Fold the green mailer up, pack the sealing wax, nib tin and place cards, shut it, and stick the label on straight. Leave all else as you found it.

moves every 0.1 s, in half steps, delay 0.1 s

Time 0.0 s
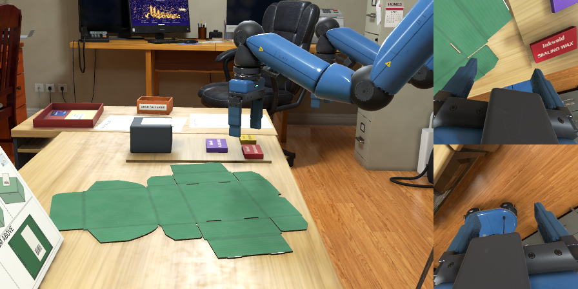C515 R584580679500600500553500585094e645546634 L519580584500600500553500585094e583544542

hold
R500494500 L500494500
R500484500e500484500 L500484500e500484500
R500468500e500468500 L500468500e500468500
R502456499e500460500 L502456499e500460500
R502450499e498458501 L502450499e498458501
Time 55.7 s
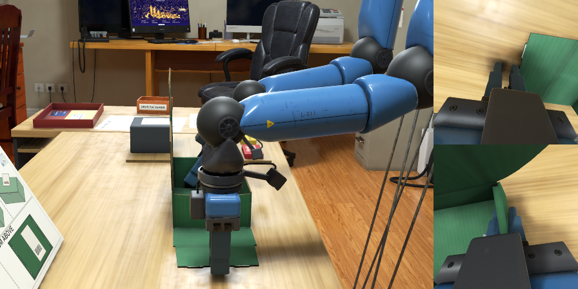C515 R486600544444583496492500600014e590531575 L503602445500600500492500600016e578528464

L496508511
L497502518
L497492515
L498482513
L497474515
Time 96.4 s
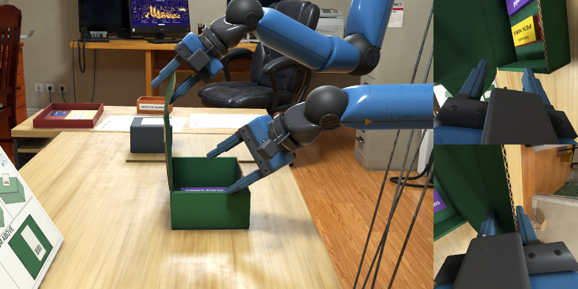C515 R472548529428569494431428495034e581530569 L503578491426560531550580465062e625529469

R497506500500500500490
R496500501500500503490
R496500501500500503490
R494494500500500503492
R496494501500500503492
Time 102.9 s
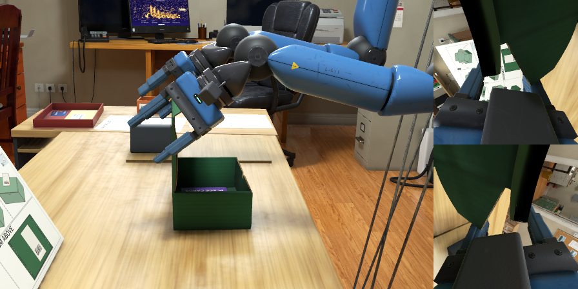C515 R464559555421561493446426460065e588531576 L471559472421561493560574470064e597532471

R536500469497478500500 L529500536503520500500
R537500460497470500500 L528500547503530500500
R535502451499466498500 L526502554501534502500
R529502448500464500500 L520500554501534502500
R523502451498466501500 L515502551502534499500
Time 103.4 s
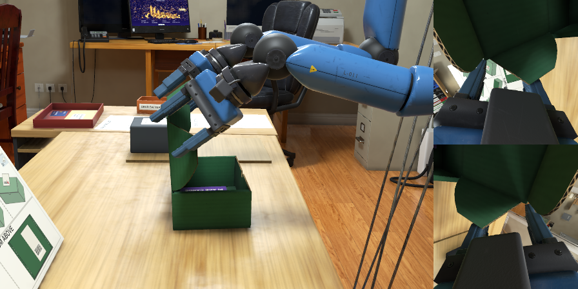C515 R473558547425562477455426450064e595532577 L479559482422561509553574459064e604532470

R521504445497464500500 L509502556502536499500
R509502468500470500500 L502502533500530500500
R503500482499480498500 L500500518501520502500
R501500489
hold
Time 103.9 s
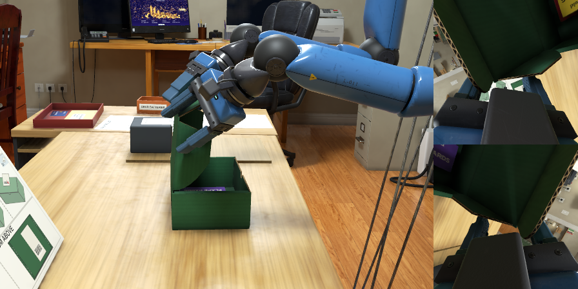C515 R477558539433561458470426440065e595532577 L482559491427562529540574446064e604532470

R500500497
hold
hold
R510504499 L507502508
R523510502 L522508513502502499500
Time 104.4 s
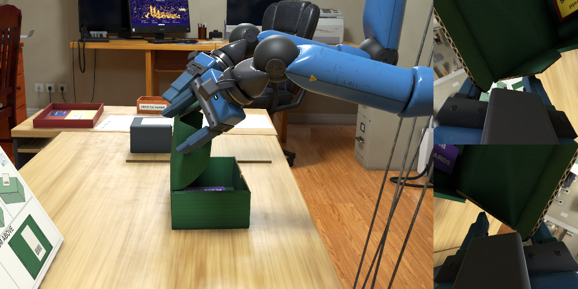C515 R477559538434562457470426439065e594532577 L482559491427561530540574446064e604532470

R539518503 L536518514
R551526504 L547526512
R552532505 L553532510504498499500
R549540505496504495500 L551540504506496498500
R542546506491508492500 L544544499510492496500
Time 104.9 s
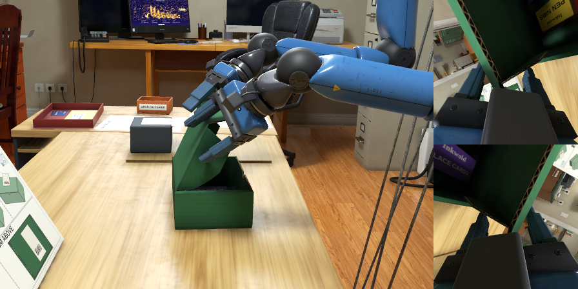C515 R489564540433561457470426440064e605531579 L493565494427562531540574447064e614531470

R538546510487512491500 L537542497515488495500
R530542514485514489500 L532540491518484493500
R524536516482516489500 L526534488519484491500
R516524513487512491500 L518528490515488493500
R508512506493506495500 L507520496
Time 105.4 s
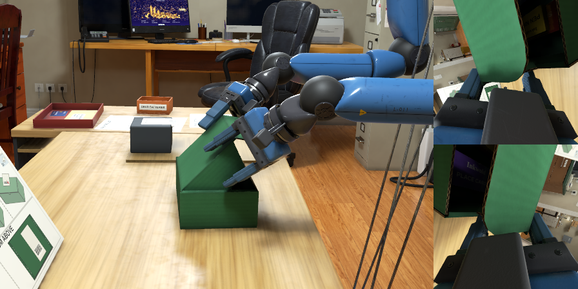C515 R498575543434561457457422455064e615530581 L502576492427562531550578463064e624530469

L503516500
R499500498500500500500 L506518500
L507518499
hold
L506514500500500497500
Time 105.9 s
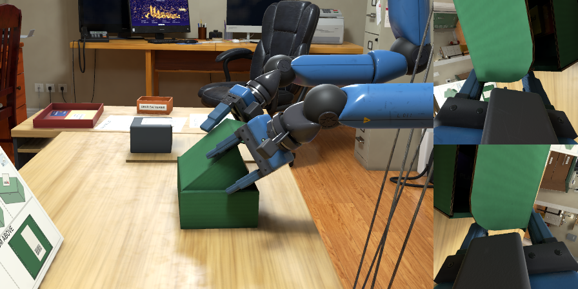C515 R498576543434561457456422457064e615530581 L503578491427561531551579465062e625529469

hold
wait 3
R497496500
hold
hold
R501496502500500500480
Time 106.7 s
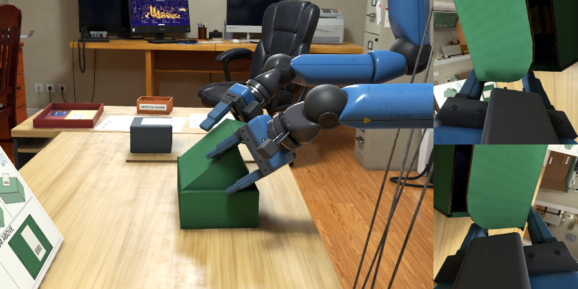C515 R498576544434561457456422456064e615530581 L503578491426561530551579466063e625529469

R515466514500502500500
R528436526500506497500
R542426527499514493500
R553434515499524490500
R550450491500532487500
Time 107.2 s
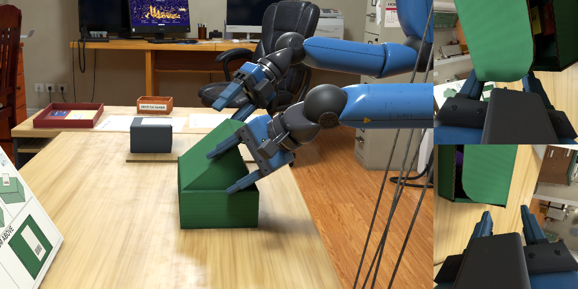C515 R505562548433564462450423460044e622528581 L503578491427561531551579466063e625529469

R542468469500536484500
R527488445500536484500
R514504427498536486500
R507514417498536486500
R507514417498536486500
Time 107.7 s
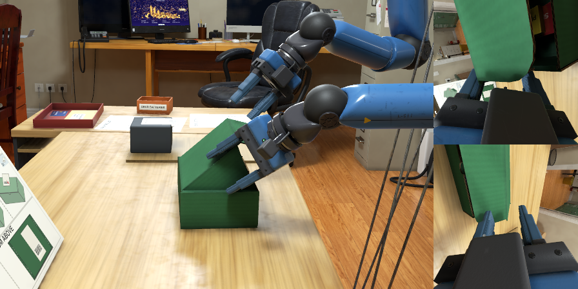C515 R514558535433573485430431481044e618528592 L503578491426561530551579466062e625529469

R506508442498526489500
hold
hold
hold
hold
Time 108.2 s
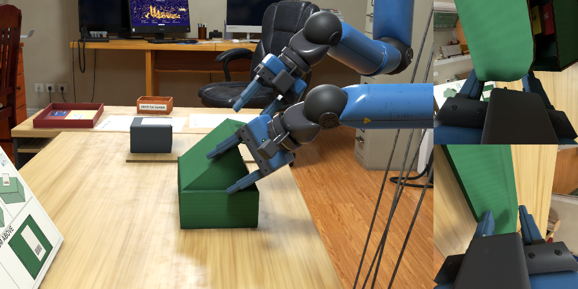C515 R515559526436577494424436493044e605531587 L503578491427561531551579466062e625529469

R499500498
R496506498
R489520499
R482532500
R479536500
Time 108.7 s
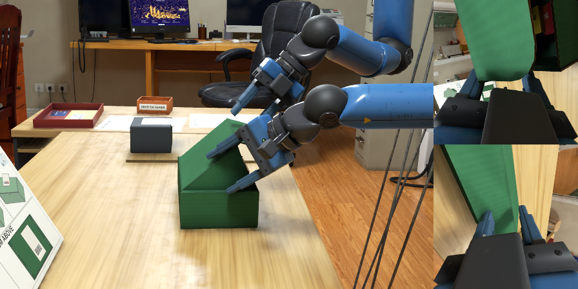C515 R514562526436577494424436493044e605531587 L503578491427561531551579466062e625529469

R480540499
R484550500
R492554499
R496542501
R500530500
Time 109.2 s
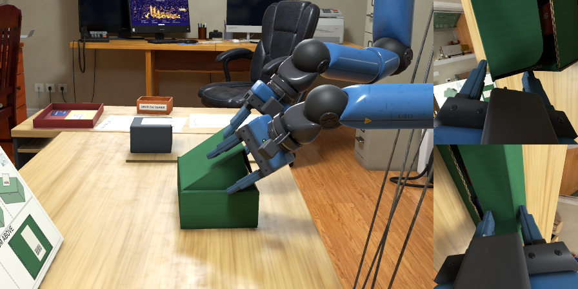C515 R510574525436577493424436493045e605531585 L503578491426560531551579466062e625529469

R503526500
R504524502
R501514502
hold
hold
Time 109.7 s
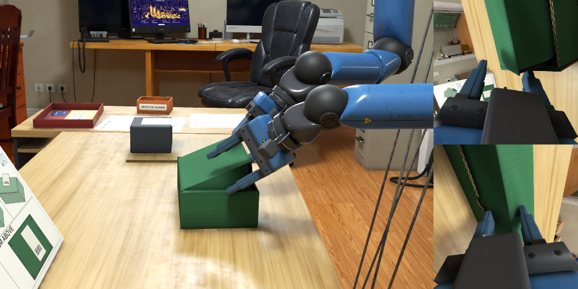C515 R512579526436577493424436493045e605531586 L503578491426560531551579466062e625529469

R504500502504502470500 L503502500
R513498502506502439500 L504492499
R516498500506500431500 L502484487
R516504500508498435500 L502476475
R511516501505498456500 L503462458
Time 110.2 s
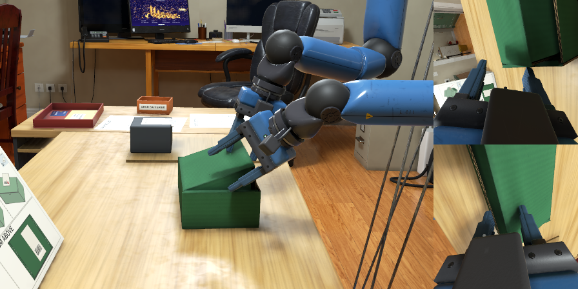C515 R514579526471596497405471491044e596532577 L504575490427562531552578465064e626529470

R507530499503500479500 L505456448
R506534500501500492500 L505468466
R501528502 L502488490
R498524501
R498520501 L497502500
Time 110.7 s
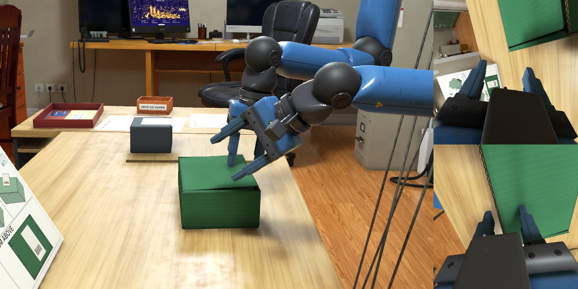C515 R515586526486599499401486490044e589531572 L505568482427562531552578465064e627529473

R500512500
hold
hold
R505454503500500500500 L500500500500500500460
R510410512500500503500 L500500500500500500460
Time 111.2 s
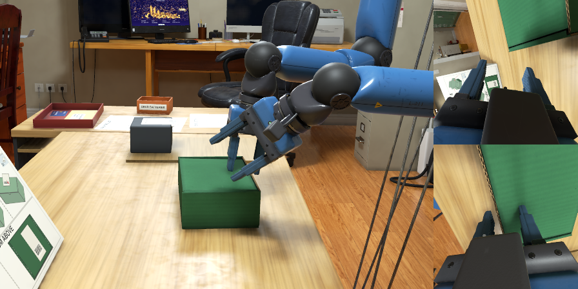C515 R515587526486599499401486490044e589531572 L505568482427562531552578465064e627529473

R495420544500500513500 L500500500500500500460
R476452582498502523500 L501500502502500499500
R464476602498502528500 L495500510506494489460
R459490609498502531500 L489502518513488478469
R456496612499502533500 L484506522516484473500
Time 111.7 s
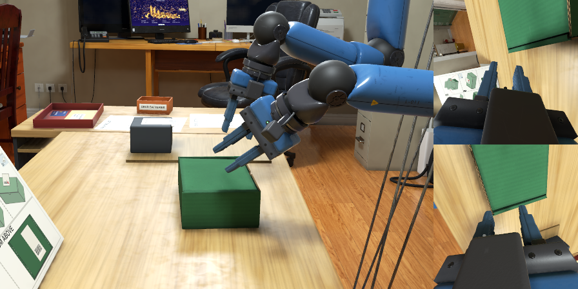C515 R511571544469595497405469492044e598532578 L504568483430564531557576470024e625529473

R454496611499502533500 L484506522518484472500
R455494610499502533500 L486504520519486473500
R458494610499502533500 L489504520519486473500
R458494610499502535500 L487504522518486472500
R458496610499502535500 L487504522516486473500
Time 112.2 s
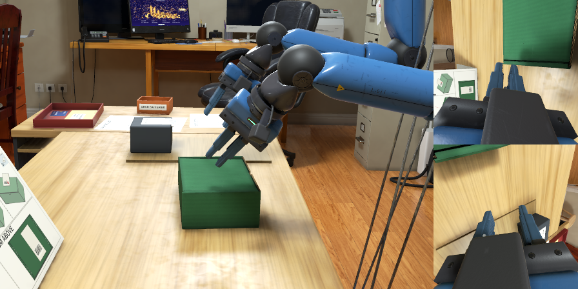C515 R499570575442582495419442494044e611531579 L500570489444576534578562492013e614531471

R456496612499502533500 L487502522517486474500
R456494612499502533500 L488504523519486473500
R458494613499502533500 L486502523518486472500
R458494613499502533500 L486502523516486473500
R458494613499504533500 L486502523517486474500
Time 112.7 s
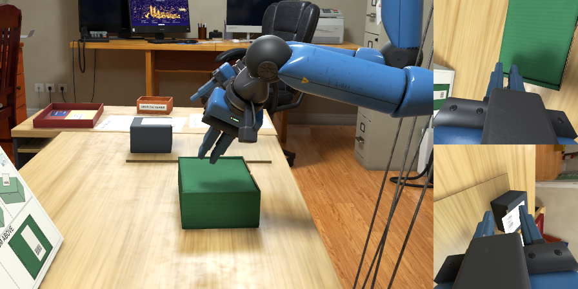C515 R487570605420560494440420496044e607531574 L496571495460582540591539512013e601532470

R462494606499504530500 L488502523519484473500
R478494566500502518500 L488500523519484473500
R494496524501502507500 L487500522516486473500
L487500522516486473500
L489500520516486476500
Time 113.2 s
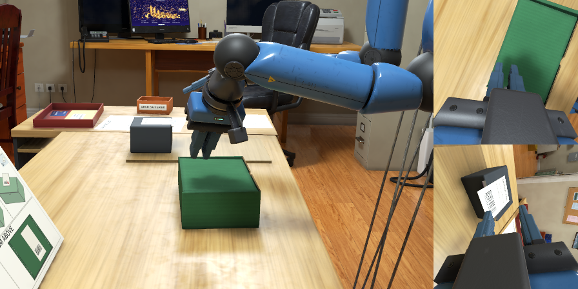C515 R481569623411545495455411498044e597532578 L492571502475583549595511530013e588530471

L492500512511492485500
hold
hold
hold
hold
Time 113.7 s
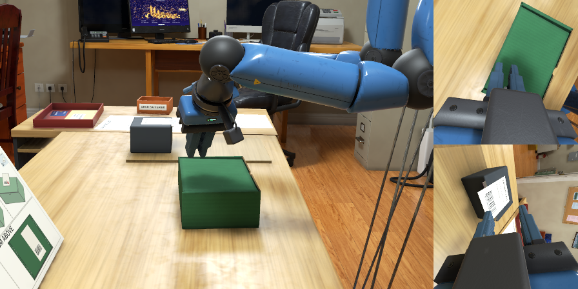C515 R481569623411545496455411498044e597532578 L491571504480582553593500536013e583529471

hold
L502498499
R502500499
hold
hold
hold
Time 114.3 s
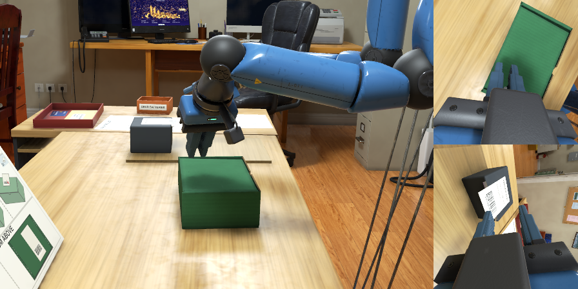C515 R481569623411545496455411498044e597532578 L491571504480582553593500536013e583529471

R498532501
R493562504500498500500
R480562504
R467546502
R466526498
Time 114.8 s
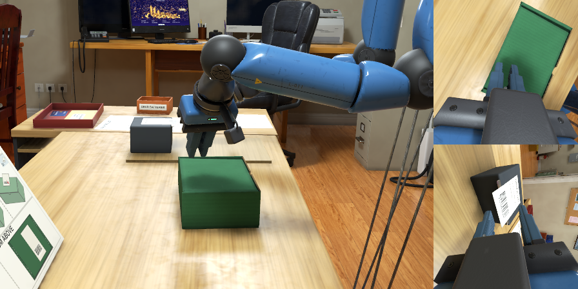C515 R478580623411545495455411498044e594532581 L491571504479582553593500536013e583529471

R472508498
R483500499
hold
hold
hold
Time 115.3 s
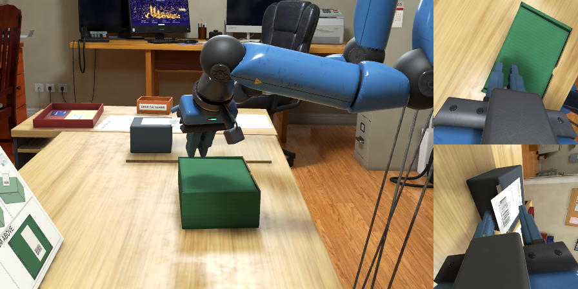C515 R473582623411545495455411497044e589531584 L491571504480582553593500536013e583529471

hold
R501498502
R501498502
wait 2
R500500500500500500460
R500500500500500500460
R500500500500500500460
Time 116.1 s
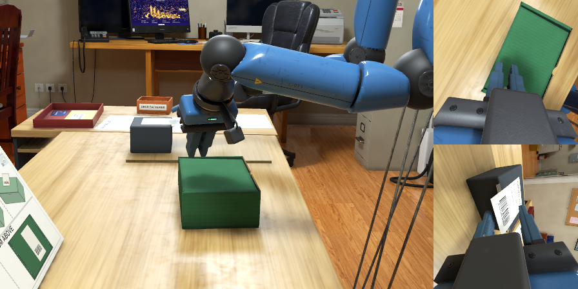C515 R473582623411545495455411498044e589531584 L491571504480582553593500536013e583529471

R500500500500500500460
hold
hold
hold
hold
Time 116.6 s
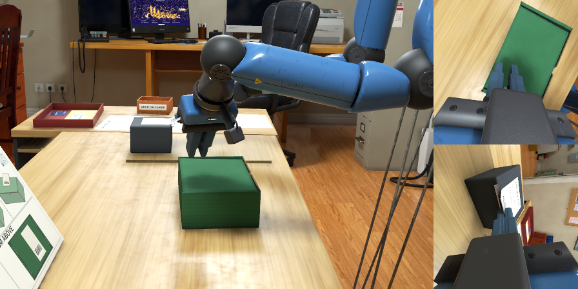C515 R473581623411545495455411498000e589531584 L491571504479582553593500536013e583529471

hold
hold
R503480500
R503436500
R508412485
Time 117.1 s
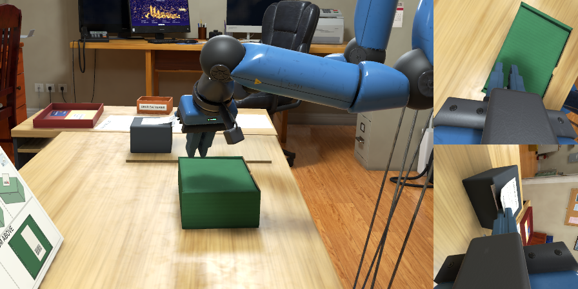C515 R472578623411545495455411498000e589531583 L491571504480582553593500536013e583529471

R517422456
R524450427
R528478407 L502500499
R530496397501498502500
R533502395500496503500
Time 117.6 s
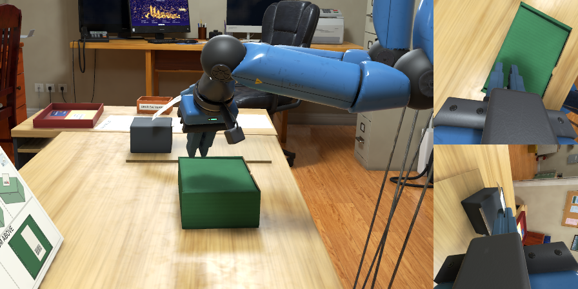C515 R478563606411546495454411497000e601532576 L491571504480582553593500536013e583529471

R532502396498496501500
R532502396
R533502397
R534502396500498500500
R533504395
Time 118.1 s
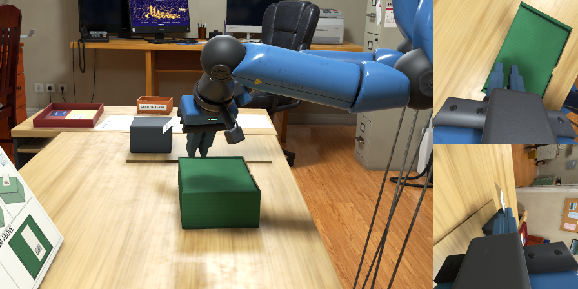C515 R487564577411545494455411496000e618529576 L491571504480582553593500536013e583529471

R532506396
R532506396498496501500
R532508396
R532508396
R530508397
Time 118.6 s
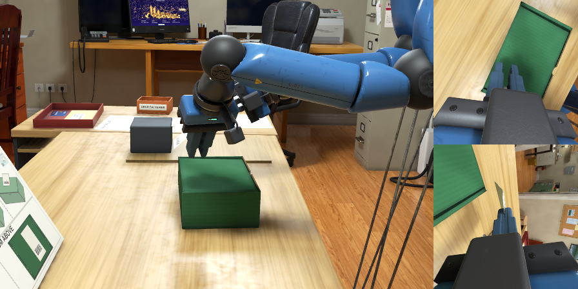C515 R496566548411545492455411495000e620528588 L491571504480582553593500536013e583529471

R530508397499498498500
R530508397
R524506421
R511504464
hold
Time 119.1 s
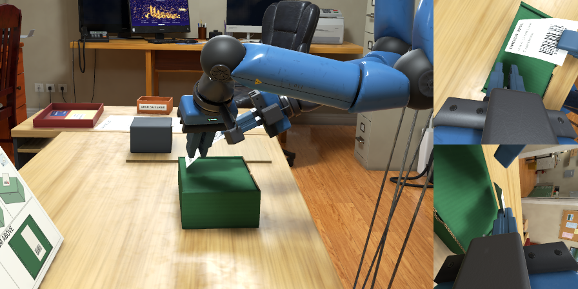C515 R504567524411545491455411496000e608530590 L491571504480582553593500536013e583529471

hold
R501500502500498500500
hold
hold
hold
